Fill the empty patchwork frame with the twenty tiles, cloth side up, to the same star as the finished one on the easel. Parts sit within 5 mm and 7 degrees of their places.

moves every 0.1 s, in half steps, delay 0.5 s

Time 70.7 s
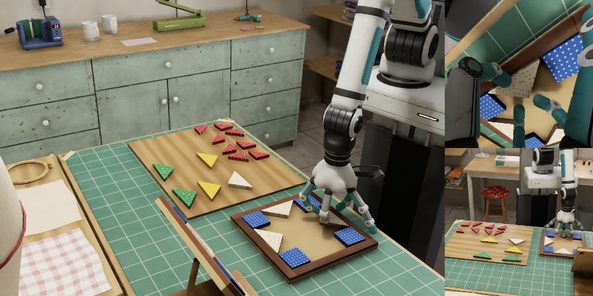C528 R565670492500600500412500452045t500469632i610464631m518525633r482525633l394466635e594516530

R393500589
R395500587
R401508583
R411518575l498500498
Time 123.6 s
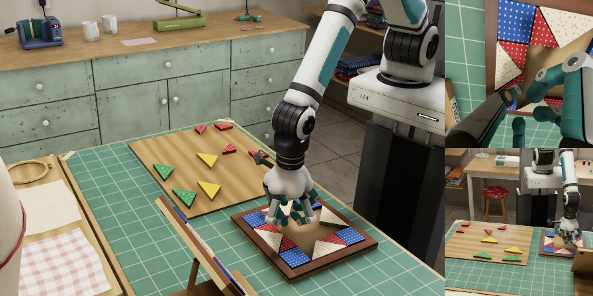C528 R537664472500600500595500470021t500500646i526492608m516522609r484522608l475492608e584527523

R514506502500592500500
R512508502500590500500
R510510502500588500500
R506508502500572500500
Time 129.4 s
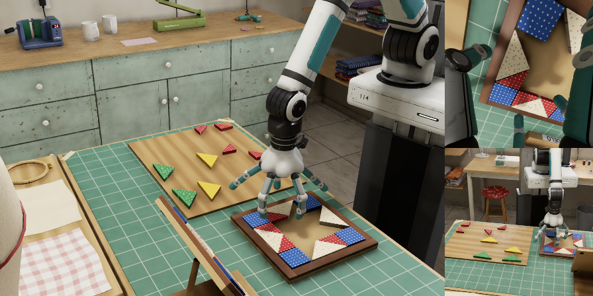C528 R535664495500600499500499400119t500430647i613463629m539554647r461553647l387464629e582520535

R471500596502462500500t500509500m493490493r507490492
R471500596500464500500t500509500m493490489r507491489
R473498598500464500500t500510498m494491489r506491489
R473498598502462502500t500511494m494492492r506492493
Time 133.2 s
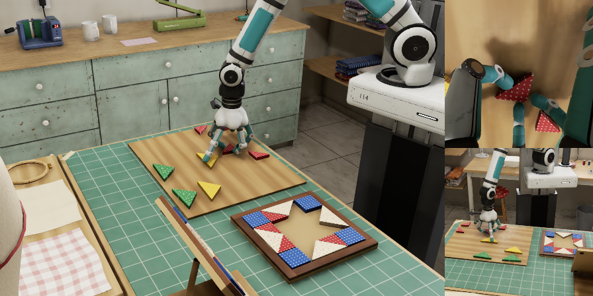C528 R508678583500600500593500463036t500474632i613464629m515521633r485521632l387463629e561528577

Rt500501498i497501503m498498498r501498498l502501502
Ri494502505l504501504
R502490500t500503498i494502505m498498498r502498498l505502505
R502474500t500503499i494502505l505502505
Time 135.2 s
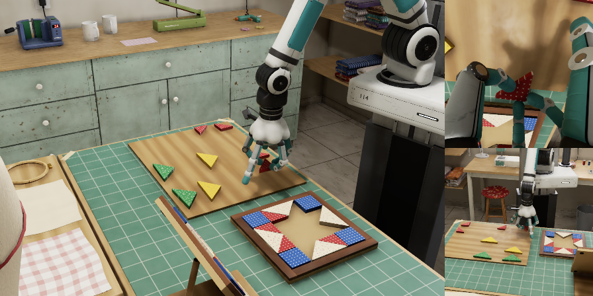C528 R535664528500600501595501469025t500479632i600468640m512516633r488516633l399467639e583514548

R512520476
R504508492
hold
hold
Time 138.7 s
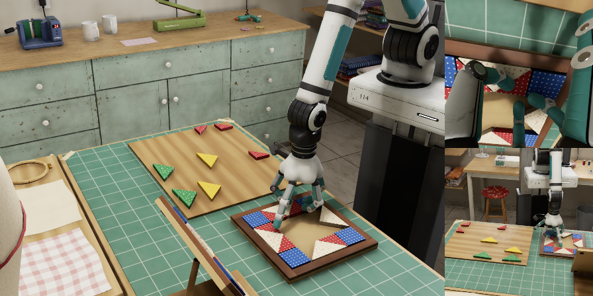C528 R548672501500600500596500473030t500476633i607465634m513518633r487519633l391465633e584520532

R451498630500548500500l500500499
R451500632502548500500
R451500632502548500500l499500499
R451500632502548500500
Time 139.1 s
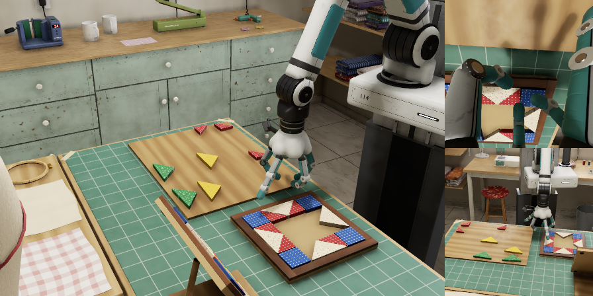C528 R540664522500600500590500455036t500474633i611464631m515521633r485521633l388463630e585513547

R451500632502548500500
R451500630502548502500r500500499
R451500630502548502500
R451500630502548500500
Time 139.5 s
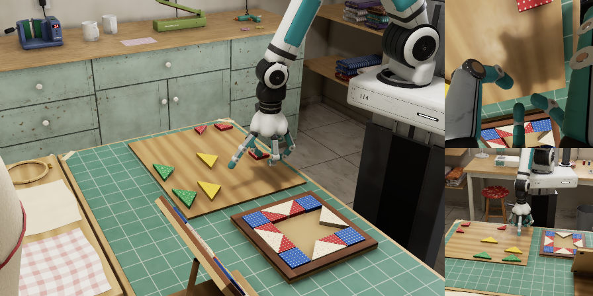C528 R530664550500600499569499427036t500474633i611464631m515521633r485521633l388464629e580513561

R449500630502548500500
R449500630502548500500
R451500630502548500500
R455508622502546500500
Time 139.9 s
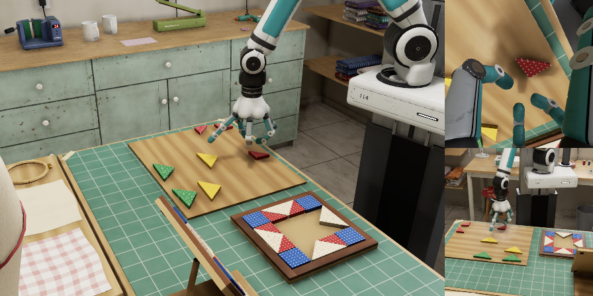C528 R520664574500600499543499410036t500474633i611464631m515521633r485521633l387464629e576515571

R461516608502542500500
R473520576502532500500
R484520544502522502500
R494512518
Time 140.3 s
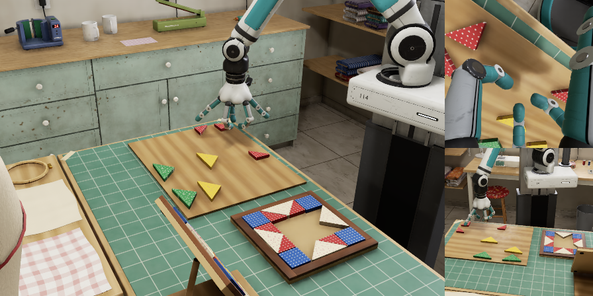C528 R509664602500600499509499400036t500474633i611464631m515521633r485521632l387464629e571520584

hold
R502498498502500500500
R502498498
hold
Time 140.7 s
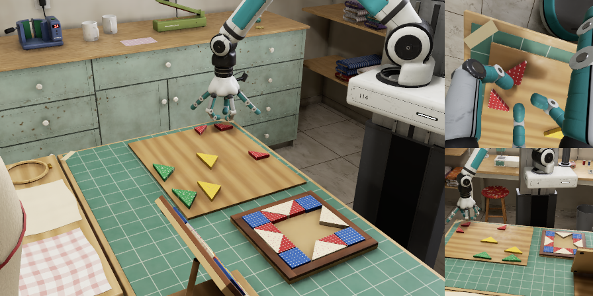C528 R502668623501600499480499402036t500474633i611464631m515521633r485521632l387464629e565530596

hold
hold
R504498498
R504498496
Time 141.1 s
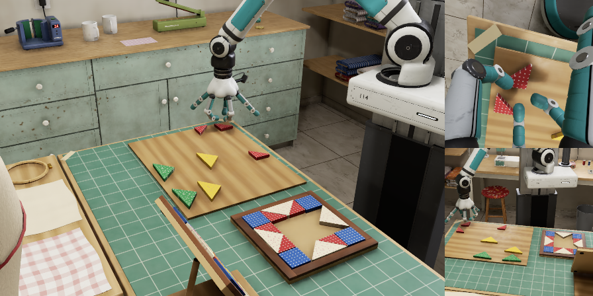C528 R501669623500600500478500402036t500474633i611464631m515521633r485521632l387464629e564531597

hold
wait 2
R502516500500504500500
R502532498500506500500
R502536498
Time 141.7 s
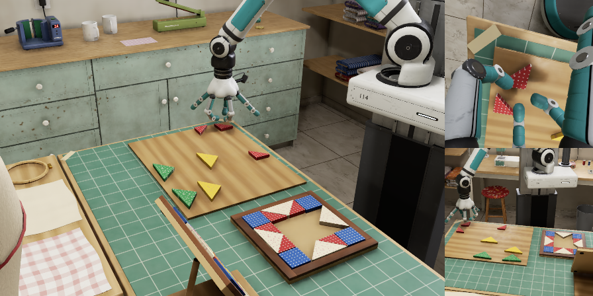C528 R501669623500600500479500402036t500474633i611464631m515521633r485521632l387464629e564531596

R502528498
R504520500
R502510500500500502500
hold
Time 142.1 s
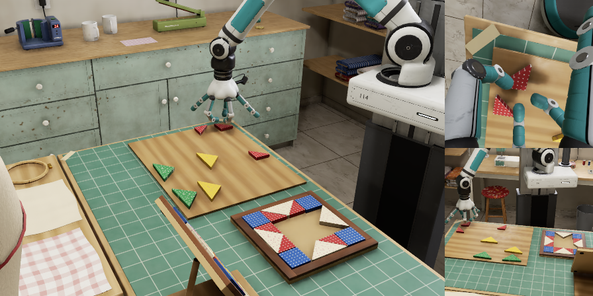C528 R501672623501600500476500403036t500474633i611464631m515521633r485521632l387464629e563533597

hold
hold
Rt500504500m497497499r502498500
Rt500505500m496496499r503496500
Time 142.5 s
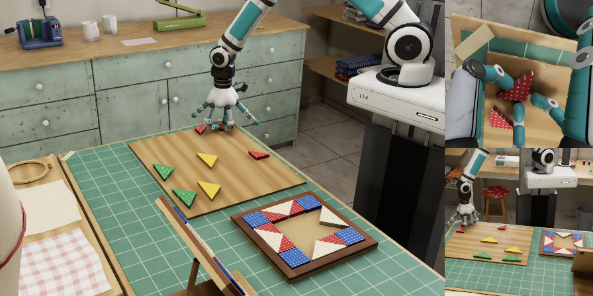C528 R501677623500600500476500403036t500474633i611464631m515521633r485521632l387464629e561536598

Rt500505500m497496500
Rt500504500m497496500r503496500
Rt500504500m497496500r503496500
Rt500499500m500500499r501498500
Rt500502498i501500499m499498498r501499499l502500502
Ri498501501r501499498l506502505
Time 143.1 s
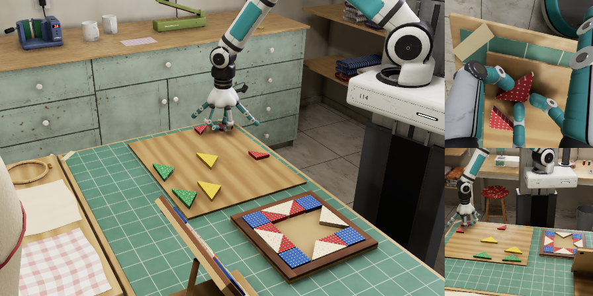C528 R501677623500600500476500403030t500477633i611464631m513519632r486520632l387464629e561536598

R502490500i497501502
R502474500i498500502l505502504
R510454482l505502504
R524434452l505501504
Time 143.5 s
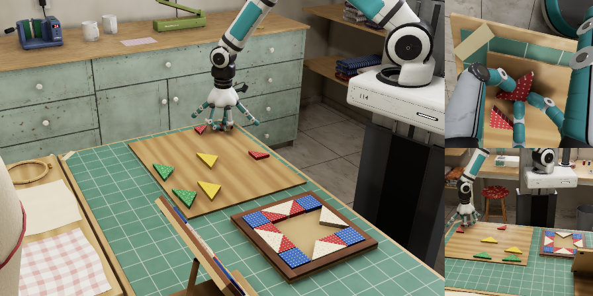C528 R501677623500600500476500403026t500479633i611464631m512517633r488517633l387464629e561535598

R537438420
R549462394
R557486380
R559496376500502498500i501500499
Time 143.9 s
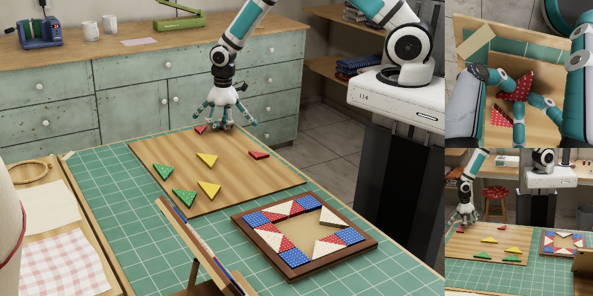C528 R501674623500600500476500403025t500480633i605466636m512517633r488517632l393466634e563532597

R559500376m498498499l501501501
R559500376498502500500i500501500l502501501
R559498376i501500499
R559498376
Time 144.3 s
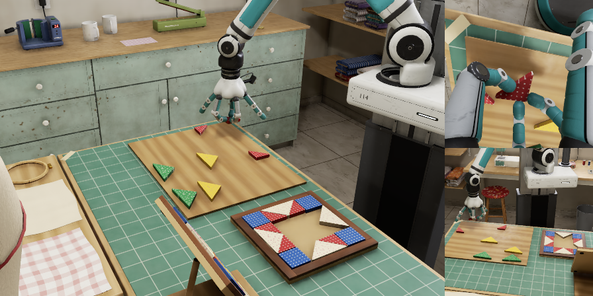C528 R510664604500600500476500403025t500480633i606465635m512517633r488517632l398466638e571520585

R557498376
R557498376
R557500376498502500500
R557500376
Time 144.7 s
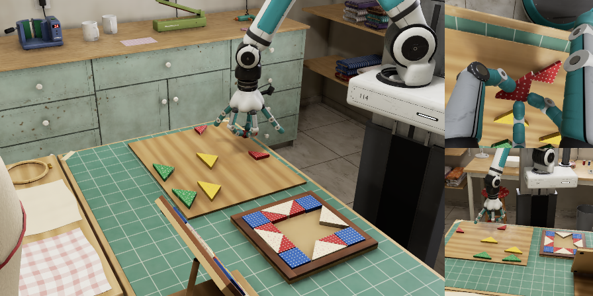C528 R522664577500600501474501403025t500480633i603467637m512517633r488517632l399467639e577514572

R557498376
R557498376
R557500374
R557500374498502498500
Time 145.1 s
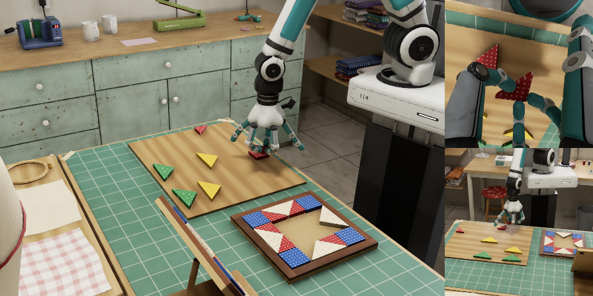C528 R533664554500600501474501403025t500480633i602467638m512517633r488517632l400467639e582512562

R557500376
R557498376
R555504380
R551518388
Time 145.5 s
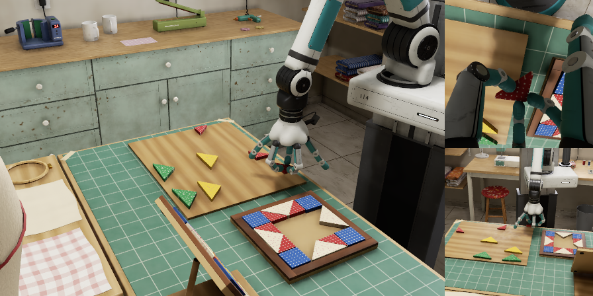C528 R547664524499600501473501404025t500480633i602467638m512517633r488517632l400467639e589511546

R539526412
R524528444498502498500
R510520472
hold
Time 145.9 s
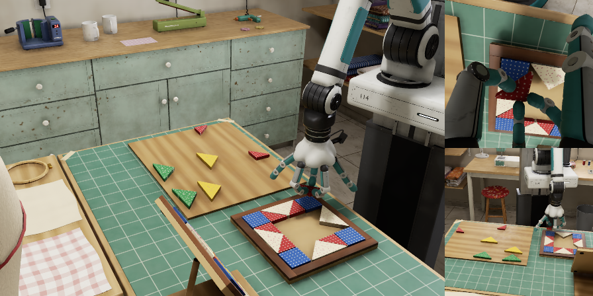C528 R559664497499600501473501404025t500480633i602467638m512517633r488517632l400467639e595514533

R500500500
R500498502498500500500
hold
hold
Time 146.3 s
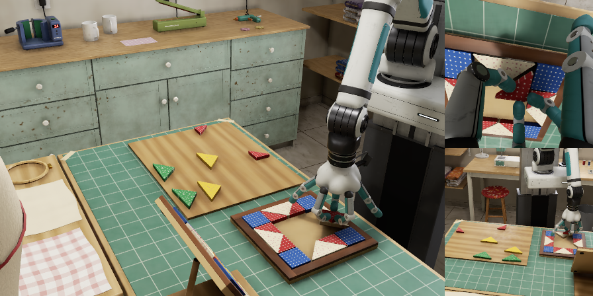C528 R567670481500600501472501404025t500480633i602467638m512517633r488517632l400467639e595519523

hold
hold
R498498506
hold
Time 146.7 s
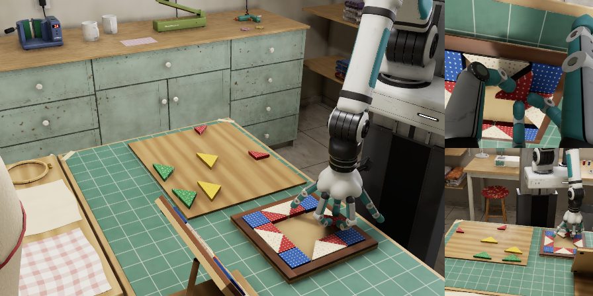C528 R567670480500600500472500404025t500480633i602467638m512517633r488517632l400467639e595520523

R498498504
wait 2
R500506502
R500512504500498500500t500501500
R500514504i504498496l498499499
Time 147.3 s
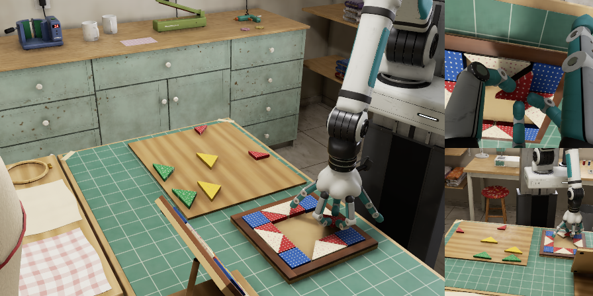C528 R566670481500600500472500404025t500480633i602467638m512517633r488517632l400467639e595519524

R500512502i505498496l497499498
R504510502i506498495m499499499l496499497
R506508504t500501499i506498495r501500500l496499497
R506506504i505499496l496499497
R504504504i505499496
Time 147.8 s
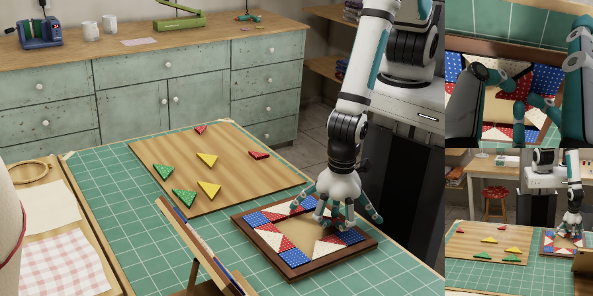C528 R566672481500600500472500404025t500479633i602467638m512516633r488517632l400467639e594521522

Ri504499496l498499498
Rl498499498
R500498502i502499498
hold
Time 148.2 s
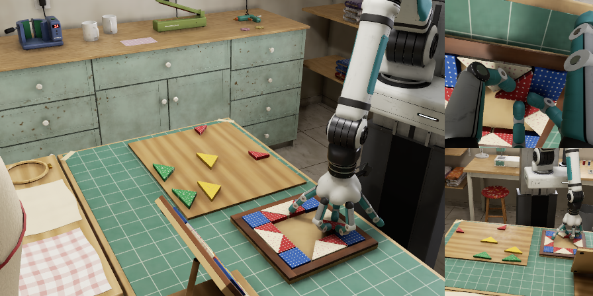C528 R567675481500600500472500404025t500479633i605466636m512516633r488517632l395466636e594522521

Ri503499497
Rt500500499i501500500m500500499
R500496502t500499500i499500501m500501500r500501500l501500501
R500494502m501501500r499501500
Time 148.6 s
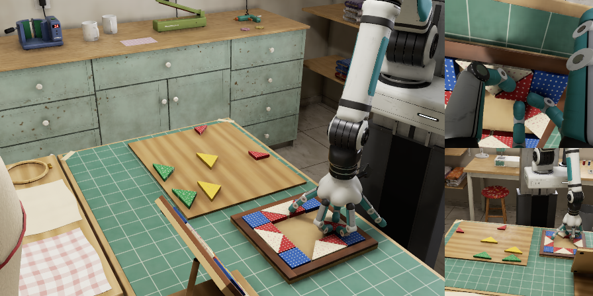C528 R568675481500600500472500404025t500479633i607465635m512516633r488517632l392465633e594522521

R500492502t500498500i501500500m502502500r499502500l499500500
R500478504t500495500i503499497m503504500r497504500l497499498
R498464510i504499496m503504500r497503500l497499497
R484454542l497499497
R469452578l497499497
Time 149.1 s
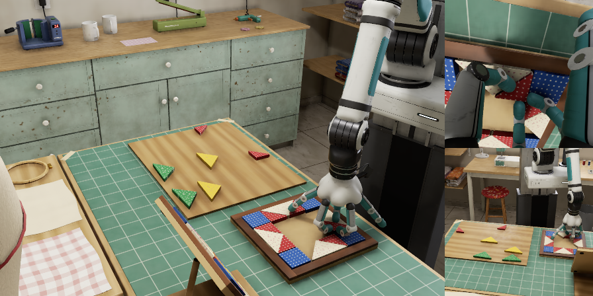C528 R568675481500600500472500404025t500479633i607465635m512516632r488517632l392465633e594522521

R455466608i503499498
R449486622500502500500
R447498626i504499497
R447500626i505498496
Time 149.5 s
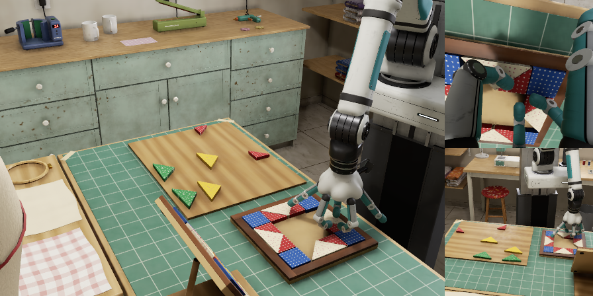C528 R567671481500600500473500404034t500475633i607465635m514520632r486520632l390464632e595519523

R447498628
R447498630502502502500
R445500628
R445500628
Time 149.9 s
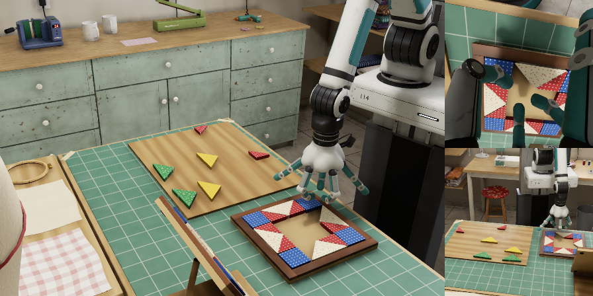C528 R557664505501600499472500404036t500474633i609465633m515521633r485521632l389464631e592512541

R445500628
R447502628502502500500
R449508620
R455518608502502502500
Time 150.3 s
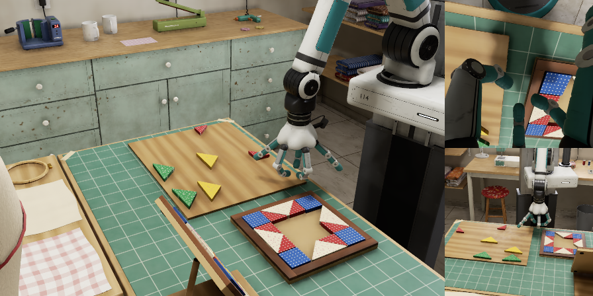C528 R546664532500600499471499404036t500474633i612463629m515521633r485521632l389464631e587510554

R467522576
R480520546
R492512520
R498504506
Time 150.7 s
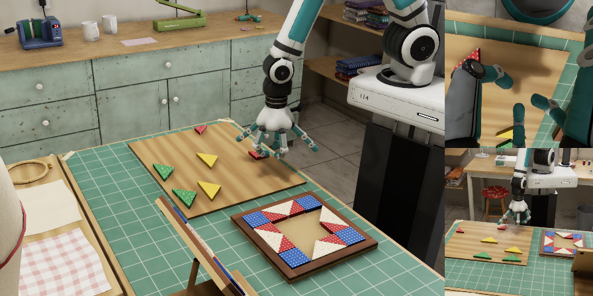C528 R534664559501600499470499405036t500474633i613463629m515521633r485521632l389464631e581512566

hold
hold
hold
hold
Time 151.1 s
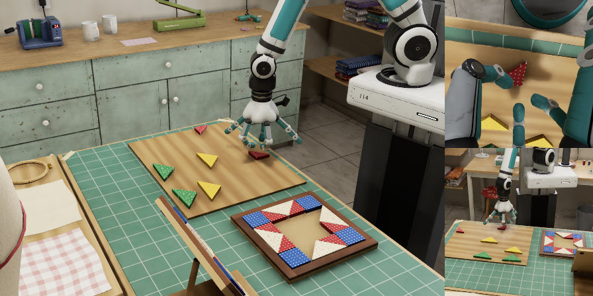C528 R529668572500600499470499405036t500474633i613463629m515521633r485521632l389464631e576515572

R504500498
hold
hold
hold
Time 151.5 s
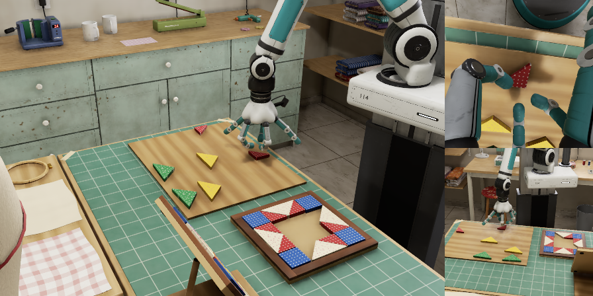C528 R528669573500600500470500405036t500474633i613463629m515521633r485521632l389464631e575516572

R500516500
R500534500
R500538502
R502528502
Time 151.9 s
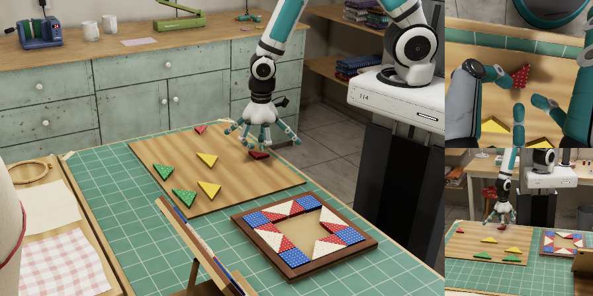C528 R528669573500600500470500405036t500474633i613463629m515521633r485521632l389464631e575516572

R502518500
R502510500
R502504500
hold
